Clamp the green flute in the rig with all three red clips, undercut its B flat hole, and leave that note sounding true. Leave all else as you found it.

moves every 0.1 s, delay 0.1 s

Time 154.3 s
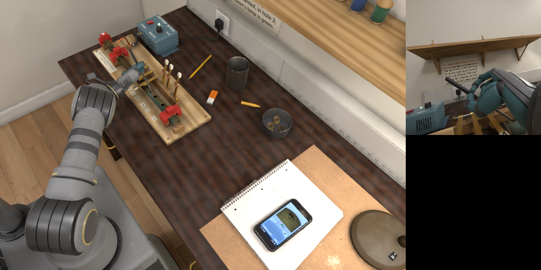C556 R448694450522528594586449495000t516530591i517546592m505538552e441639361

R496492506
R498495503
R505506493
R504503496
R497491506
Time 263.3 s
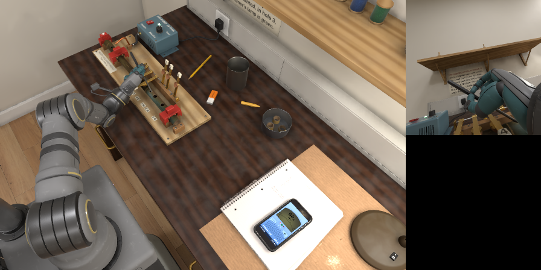C556 R446692452517512598579439494000t514530591i516545592m506537553e421644359

R505507493
R506507493
hold
hold
hold
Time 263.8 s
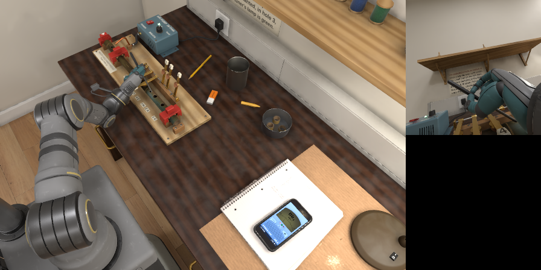C556 R447694451517512598579439494000t514530591i516545592m506537553e421644359

hold
R497493505
R495489509
R500498501
R507509491
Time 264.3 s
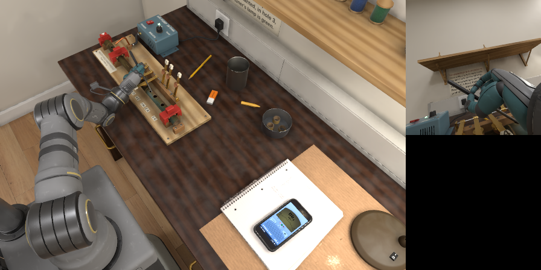C556 R446692452517512598579439493000t514530591i516545592m506537553e420644358

R503503497
R495491507
R498495504
R505506493
R504503496
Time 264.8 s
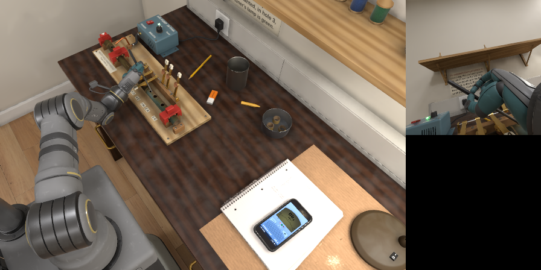C556 R446692452517512598579439493000t514530591i516545592m506537553e421644359

R497491506
R499495503
R505507494
R503504496
R496492507
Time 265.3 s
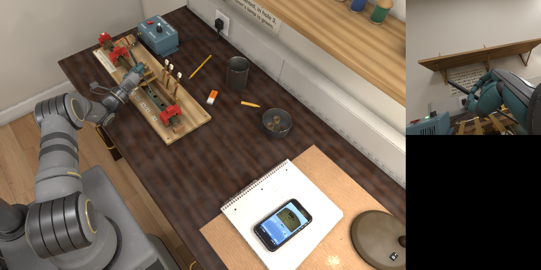C556 R447694451517512598579439494000t514530591i516545592m506537553e421644359

R498495503
R505507493
R503504496
R497492506
R499495503
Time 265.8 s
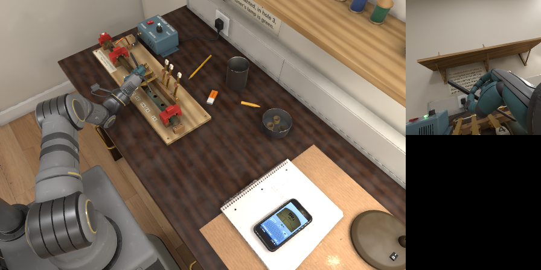C556 R447693451517512598579439494000t514530591i516545592m506537553e421644359

R506506493e498504500
R503503496
R496492506
R498495503
R506507493
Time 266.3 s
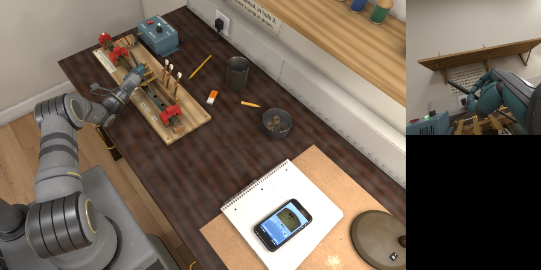C556 R446692452517512598579439493000t514530591i516545592m506537553e420644359

R504504497
R497492507
R499495503
R505507493
R503503496
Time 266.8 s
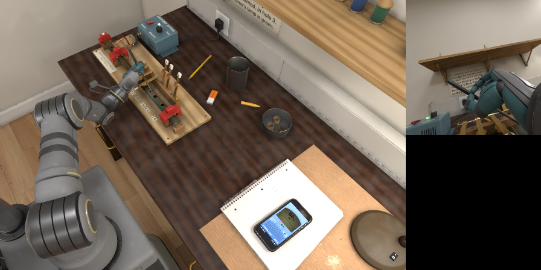C556 R447692452517512598579439493000t514530591i516545592m506537553e421644359

R496492506
R499495503
R505507493
R503504496
R496492506
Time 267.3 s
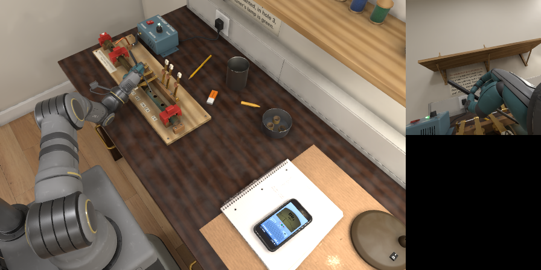C556 R447694451517512598579439494000t514530591i516545592m506537553e421644359

R499495503
R506506493
R504504497
R496492507
R498495503
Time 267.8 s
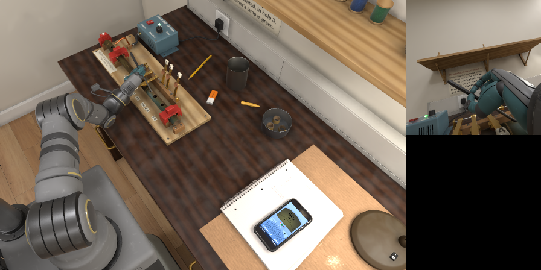C556 R447693451517512598579439494000t514530591i516545592m506537553e421644359

R505506493e497503499
R503503496
R496492506
R499496503
R506508493
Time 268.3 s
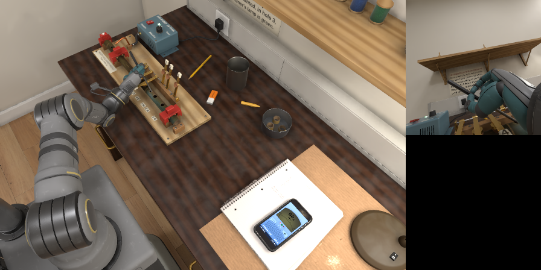C556 R446692452517512598579439493000t514530591i516545592m506537553e420644358

R504505496
R497493506
R496491506
R501499499
R506506493
